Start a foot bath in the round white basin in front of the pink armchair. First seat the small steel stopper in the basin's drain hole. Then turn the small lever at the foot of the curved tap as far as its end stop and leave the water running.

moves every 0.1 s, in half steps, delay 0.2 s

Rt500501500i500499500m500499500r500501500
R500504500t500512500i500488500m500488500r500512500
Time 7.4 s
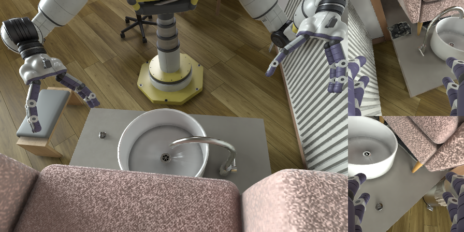C558 R386666358535567434434467432202t529383735i529616735m471616735r471384735e292674489 L619653381470567432410504543202t529617735i529383734m471383734r471617734e657695503

R501508503502502501500
R503516505503504499500t500510499i500490499m500490499r500510499
R506520506503506499500t500506499i500490499m500490499r500510499
R506528506505508497500t500505500i500489500m500489500r500511500
R508532509507510498500t500506500i500488500m500488500r500512500
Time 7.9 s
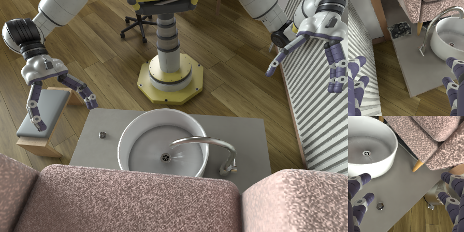C558 R386669359534567434433468433180t529397734i529602735m471602735r471398735e293675490 L619653381470567432410504543202t529617735i529383734m471383734r471617734e657694503

R508536509509512497500t500508500i500488500m500488500r500512500
R508538509509514497500t500508500i500488500m500488500r500512500
R506540508509514497500t500508500i500488500m500488500r500512500e519522494
R506538508511514497500t500508500i500488500m500488500r500512500
R506536506511514497500t500509500i500488500m500488500r500512500
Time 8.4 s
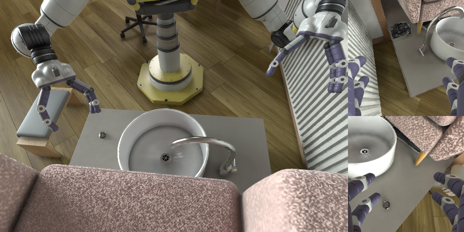C558 R388679361528571436425475439149t529409734i529583734m471583734r471417734e295679490 L619653381470567432410504543202t529617735i529383734m471383734r471617734e657694503

R504534506511516497500t500510500i500488500m500488500r500512500
R504534506511516497500t500510500i500488500m500488500r500512500
R504534506511516497500t500510500i500488500m500488500r500512500
R504534506511516497500t500510500i500488500m500488500r500512500
R504534506511516497500t500511500i500488500m500488500r500512500e526520485
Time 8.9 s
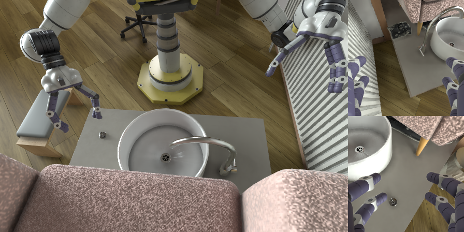C558 R389689363522576439415484449114t529424734i529564734m471564734r471436734e300684487 L619653381470567432410504543202t529617735i529383734m471383734r471617734e657694503

R506536506511516497500t500512500i500488500m500488500r500512500e526522485
R504536506511516497500t500512500i500488500m500488500r500512500e523518488
R504536506511514497500t500512500i500488500m500488500r500512500e523518488
R503538505511514497500t500512500i500488500m500488500r500512500
R503544505511516497500t500512500i500488500m500488500r500512500
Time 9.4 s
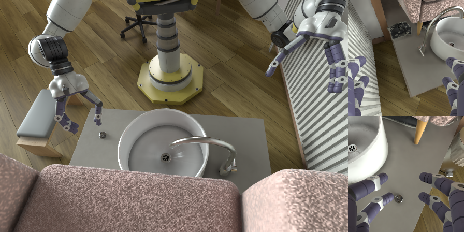C558 R390699365516582445408492462077t529443734i529546735m471546735r471454735e306689485 L619653381470567432410504543202t529617735i529383734m471383734r471617734e657694503

R504544506511516497500t500512500i500490500m500490500r500510500
R504544506511516497500t500512500i500495500m500495500r500505500
R504550508511514497500t500512500i500497500m500497500r500503500e523522501
R504550508507510498500t500502500i500494499m500494499r500506499e518524510
R503544505503506499500t500510496i500481494m500481494r500519494
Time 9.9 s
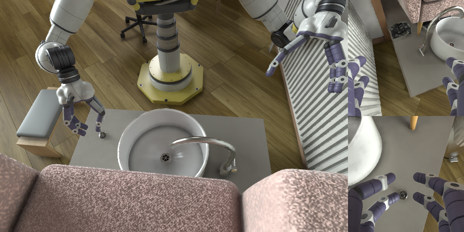C558 R391711367511587452403499476042t529463734i529531734m471531734r471469734e311694483 L619653381470567432410504543202t529617735i529383734m471383734r471617734e657694503

R503536505t500505499i500494498m500494498r500506498
R503528505t500514496i500487495m500487495r500513495
R501522503500500500500t500497501i500507502m500507502r500493502
R501518503t500496503i500511504m500511504r500489504
R501510503t500494503
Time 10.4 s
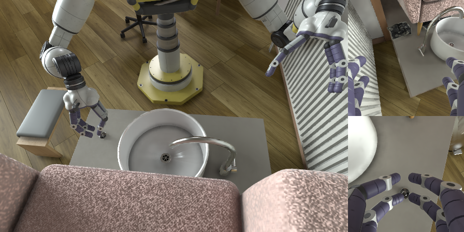C558 R392722368510588454402500480014t529477731i529516730m471516730r471484730e313699487 L619653381470567432410504543202t529617735i529383734m471383734r471617734e657695503

Ri500507502m500507502r500493502
R500500500
hold
hold
R503508499
R507520498
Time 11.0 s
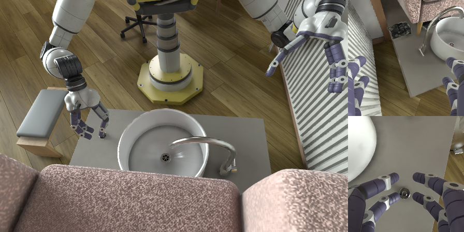C558 R392724368510588454402500480034t529470734i529530735m471530735r471470735e313699488 L619653381470567432410504543202t529617735i529383734m471383734r471617734e657695503

R509534497e512516508
R508540496e513518513
R505538497
R502530501
R499518502
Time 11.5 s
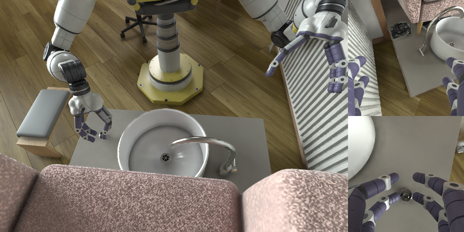C558 R394732368510588454402500480034t529470734i529530735m471530735r471470735e315702489 L619653381470567432410504543202t529617735i529383734m471383734r471617734e657695503

hold
hold
Rt500501500i500499500m500499500r500501500
Rt500504500i500495500m500495500r500505500
hold
Rt500504500i500495500m500495500r500505500
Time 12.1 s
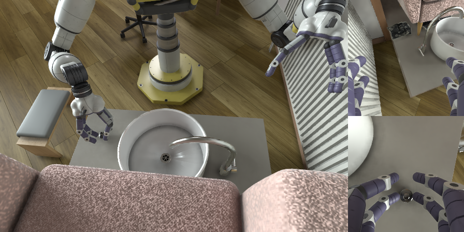C558 R394735368510588454402500480034t529470734i529530735m471530735r471470735e315703491 L619653381470567432410504543202t529617735i529383734m471383734r471617734e657695503

Rt500504500i500495500m500495500r500505500
Rt500504500i500495500m500495500r500505500
Rt500504500i500495500m500495500r500505500
Rt500504500i500495500m500495500r500505500
Rt500504500i500495500m500499500r500501500
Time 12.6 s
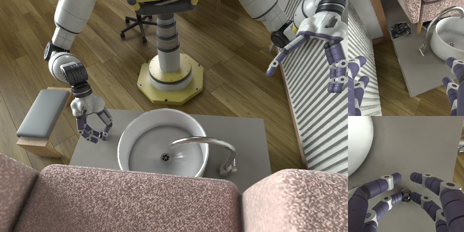C558 R394735368510588454402500480019t529477734i529522735m471522735r471478735e315703491 L619653381470567432410504543202t529617735i529383734m471383734r471617734e657695503

Rt500504501i500495500
Rt500504500i500495500
Rt500505500i500495500
Rt500505500i500495500
Rt500505500i500496500
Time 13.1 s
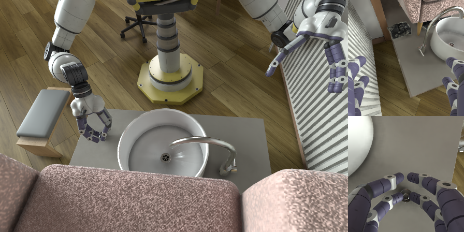C558 R394735368510588454402500480005t529484735i529515735m471521735r471479735e315703491 L619653381470567432410504543202t529617735i529383734m471383734r471617734e657695503

Rt500501499i500498499m500497499r500503499
Rt500503498i500493497m500491497r500509497
Rt500501499i500496498m500494498r500506498
Rm500495498r500505498
hold
R500494500
R498484499
R496470501
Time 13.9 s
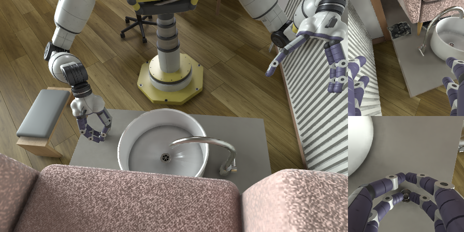C558 R394735368510588454402500480000t529488734i529510734m471520735r471480735e315703491 L619653381470567432410504543202t529617735i529383734m471383734r471617734e657695503

R496456501
R496446501e501486477
R495442503e502486475
R495452503e501486477
R496468501
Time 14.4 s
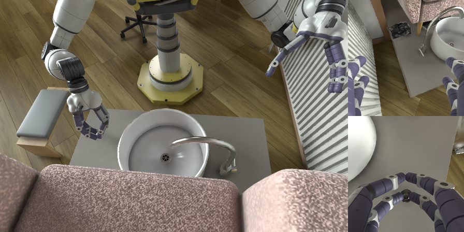C558 R393725368510588453402500480000t529488734i529510734m471520735r471480735e314700488 L619653381470567432410504543202t529617735i529383734m471383734r471617734e657694503

R498482499
R500492500
hold
hold
R500498500
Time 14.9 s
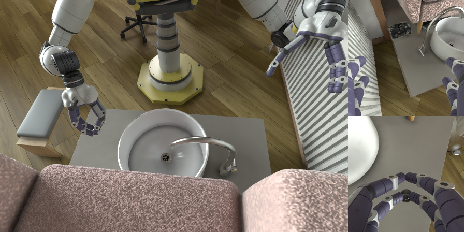C558 R392717368510588454402500480000t529488734i529510734m471520735r471480735e313698485 L619653381470567432410504543202t529617735i529383734m471383734r471617734e657695503

R499486502
R499470504
R498446506e478458472
R499428508e469438460
R506410506502500501500e467422447
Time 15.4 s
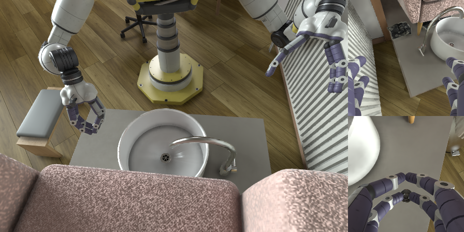C558 R392713369510588454402500480000t529488734i529510734m471520735r471480735e313697484 L619653381470567432410504543202t529617735i529383734m471383734r471617734e657695503

R520406504e488434439
R539410498503502499500e527462424
R559420492503504499500e558482412
R580442482502506501500e581492404
R592460475502510501500e581480404
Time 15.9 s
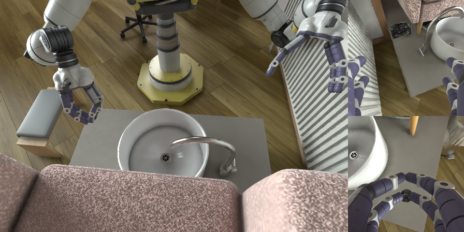C558 R398689370509588453402500481000t529488734i529510734m471520735r471480735e310681470 L619653381470567432410504543202t529617735i529383734m471383734r471617734e657694503

R600480471502512501500e561452410
R602492470500512500500e543432419
R603496468499514497500e541424425
R600498469499514497500e544424428
R600498471499514496500e549420432
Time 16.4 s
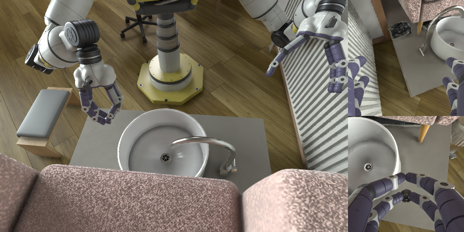C558 R423682363502589454400499493000t529488734i529510734m471520735r471480735e328671444 L619653381471567432410504543202t529617735i529383734m471383734r471617734e657694503

R600500471499514496500e554420438
R603504468499512496500e561416442
R601514467499512496500e561416448
R594526463499512496500e566438458
R586540461500512494500t500501499i500498498e572484471
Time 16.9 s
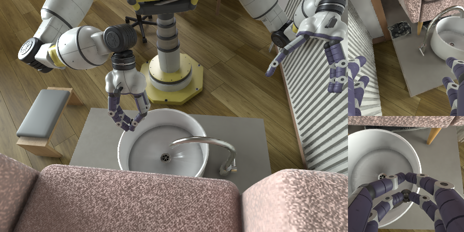C558 R451683354494588453400498509000t529488734i529510734m471520735r471480735e346649424 L619653381470567432410504543202t529617735i529383734m471383734r471617734e657694503

R574556459500510494500
R564572460497508495500t500502499
R551584460497504497500i500497499
R538590460497502497500
R529594461
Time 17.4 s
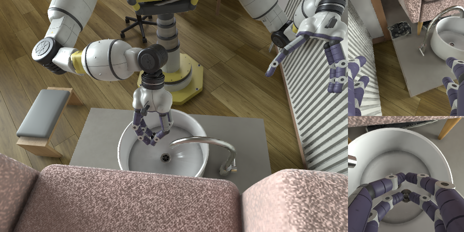C558 R471697343489589456402498521000t529488734i529511734m471520735r471480735e368643416 L619653381470567432410504543202t529617735i529383734m471383734r471617734e657694503

R524594466
R518590470
R516578476
R509560486
R504540495
